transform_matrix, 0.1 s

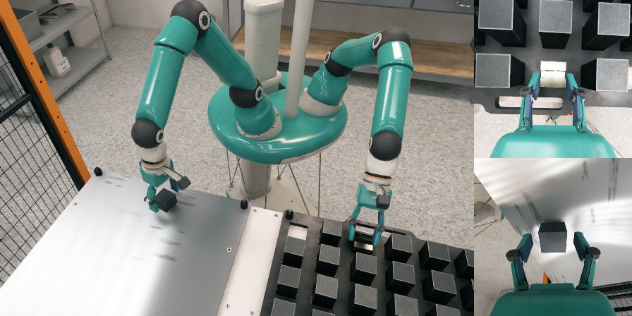R 246 -561 30, 0 0 -100, 46 -89 0, 73. L 604 -170 23, 40 -40 -82, -71 -71 0, 45. Camera 856 -659 747, -63 34 -70, 48 88 -1
right matrix: 0.885 0.465 0.002 0.246 0.465 -0.885 0.002 -0.561 0.003 0.000 -1.000 0.030; gripper: 0.073
left matrix: 0.585 -0.707 0.399 0.604 -0.582 -0.708 -0.401 -0.170 0.565 0.002 -0.825 0.023; gripper: 0.045

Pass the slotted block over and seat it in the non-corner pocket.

right matrix: 0.885 0.465 0.003 0.246 0.465 -0.885 0.002 -0.561 0.004 0.000 -1.000 0.030; gripper: 0.034
left matrix: 0.584 -0.707 0.400 0.603 -0.581 -0.708 -0.402 -0.169 0.567 0.003 -0.824 0.024; gripper: 0.057
